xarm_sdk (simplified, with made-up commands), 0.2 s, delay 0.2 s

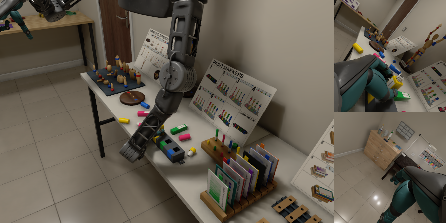R 511 -141 1302, 0 0 -100, 100 0 0, 96, tips 15 -12 123, 23 106 124, 6 106 125, -10 40 66. L 97 161 870, -95 17 -27, 19 98 -2, 18, tips 17 -29 124, 24 -62 125, 6 -62 125, -11 -43 56. Base. Camera 727 874 1585, -58 -61 -54, -73 68 1
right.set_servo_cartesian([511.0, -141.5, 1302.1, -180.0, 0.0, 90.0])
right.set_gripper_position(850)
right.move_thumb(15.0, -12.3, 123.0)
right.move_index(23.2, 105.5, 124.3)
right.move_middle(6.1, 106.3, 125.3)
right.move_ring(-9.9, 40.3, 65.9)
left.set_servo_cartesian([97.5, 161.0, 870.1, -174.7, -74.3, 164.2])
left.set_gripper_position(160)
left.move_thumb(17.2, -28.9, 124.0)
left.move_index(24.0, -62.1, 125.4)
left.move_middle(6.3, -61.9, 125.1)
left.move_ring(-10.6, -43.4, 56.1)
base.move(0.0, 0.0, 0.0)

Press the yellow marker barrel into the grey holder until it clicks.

right.set_servo_cartesian([510.9, -141.3, 1302.4, -180.0, 0.0, 90.0])
right.move_thumb(14.9, -12.0, 123.1)
right.move_index(22.6, 105.6, 124.3)
right.move_middle(5.4, 106.3, 125.3)
right.move_ring(-9.9, 40.1, 66.0)
left.set_servo_cartesian([97.2, 162.1, 860.8, -178.9, -74.3, 168.2])
left.set_gripper_position(32)
left.move_thumb(18.0, -55.4, 114.4)
left.move_index(21.3, -46.5, 119.5)
left.move_middle(5.3, -49.6, 119.4)
left.move_ring(-10.5, -43.4, 56.1)
base.move(0.1, 0.0, 0.0)
